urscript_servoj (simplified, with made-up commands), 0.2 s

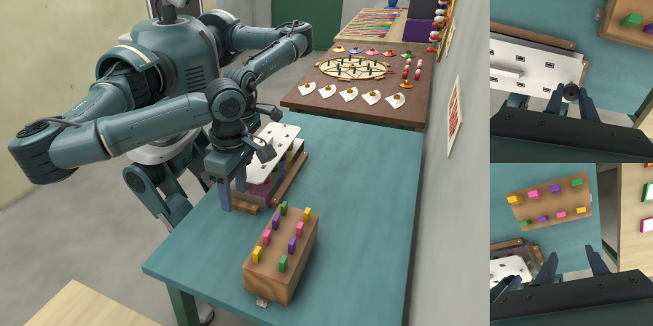R joints 94 75 -83 116 -84 99 -138, 382 -341 195, 0 0 -100, 0 -100 0, 53. L joints 96 -12 -93 89 96 -87 99, 313 -151 149, 1 1 -100, -2 -100 -1, 29. Torso joints 370. Base. Camera 645 -785 627, -38 73 -57, 90 43 -5
right: servoj([1.6423, 1.3098, -1.4547, 2.0318, -1.4702, 1.7286, -2.4088])
right: rq_move(133)
left: servoj([1.6826, -0.2112, -1.6241, 1.5537, 1.6726, -1.5108, 1.7363])
left: rq_move(189)
set_torso([0.370])
set_base([0.000, 0.000, 0.0000])

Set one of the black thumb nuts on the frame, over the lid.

left: servoj([1.6528, -0.2190, -1.6545, 1.5640, 1.6432, -1.4842, 1.7531])
left: rq_move(198)
